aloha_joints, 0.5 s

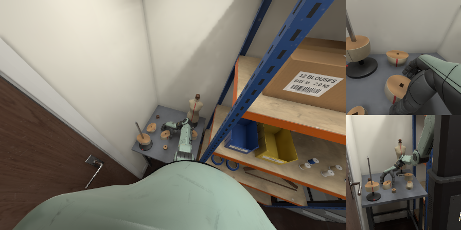R joints -11 24 52 47 -73 -53, 547 263 42, -39 23 -89, 51 86 0, 95, tips 20 0 149, 27 113 150, 5 113 150, -16 114 146. Torso joints 722. Base. Head 21 52. Camera 100 27 975, 57 22 -79, 36 -93 0
[-0.185, 0.413, 0.901, 0.812, -1.265, -0.930, 0.82, 0.020, 0.000, 0.149, 0.027, 0.113, 0.150, 0.005, 0.113, 0.150, -0.016, 0.114, 0.146, 0.722, 0.000, 0.000, 0.000, 0.366, 0.916]

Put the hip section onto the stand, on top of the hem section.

[-0.193, 0.412, 0.869, 0.820, -1.234, -0.952, 0.82, 0.020, 0.000, 0.149, 0.027, 0.113, 0.149, 0.005, 0.113, 0.150, -0.016, 0.113, 0.146, 0.723, 0.000, 0.000, 0.000, 0.366, 0.916]
